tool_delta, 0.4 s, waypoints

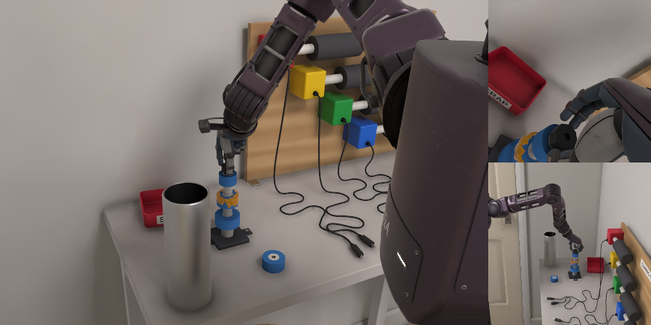R -27 457 902, -1 100 0, -25 0 97, 32, tips 13 17 104, 20 62 105, 5 62 106, -8 34 55, -18 33 50. Base. Camera 642, 1 45 90, 100 -2 0

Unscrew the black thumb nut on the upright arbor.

R498499500500499608501t500499500i500500500m499500500r500500499l500499500 B500500500
